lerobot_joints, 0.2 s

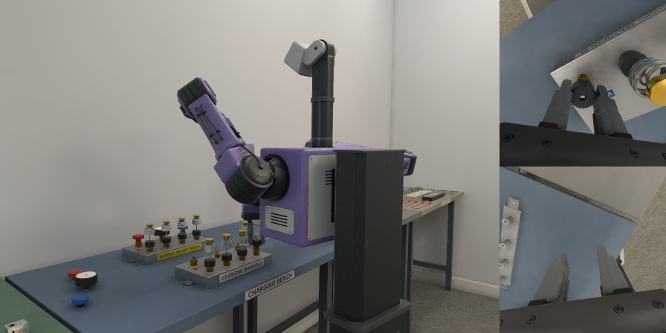R joints 135 88 58 127 57 124 44, 377 -344 181, 0 0 -100, -73 -68 0, 38. L joints 142 12 50 136 -46 -48 75, 283 48 83, 0 0 -100, 48 88 0, 31. Torso joints 749. Base. Camera -653 812 405, 79 -62 -6, -62 -79 0
{"right_j1.pos": 135.3, "right_j2.pos": 87.5, "right_j3.pos": 58.0, "right_j4.pos": 127.5, "right_j5.pos": 56.8, "right_j6.pos": 123.6, "right_j7.pos": 44.4, "right_grip.pos": 41, "left_j1.pos": 142.3, "left_j2.pos": 11.7, "left_j3.pos": 49.8, "left_j4.pos": 136.0, "left_j5.pos": -46.3, "left_j6.pos": -48.4, "left_j7.pos": 75.1, "left_grip.pos": 33, "t1.pos": 749.1, "forward.pos": 0.0, "left.pos": 0.0, "turn_left.pos": 0.0}

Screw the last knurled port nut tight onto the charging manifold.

{"right_j1.pos": 135.4, "right_j2.pos": 87.6, "right_j3.pos": 58.0, "right_j4.pos": 127.5, "right_j5.pos": 56.7, "right_j6.pos": 123.6, "right_j7.pos": 44.4, "right_grip.pos": 41, "left_j1.pos": 141.3, "left_j2.pos": 9.9, "left_j3.pos": 48.6, "left_j4.pos": 135.8, "left_j5.pos": -48.9, "left_j6.pos": -45.8, "left_j7.pos": 75.9, "left_grip.pos": 0, "t1.pos": 749.2, "forward.pos": -0.2, "left.pos": 0.0, "turn_left.pos": 0.0}
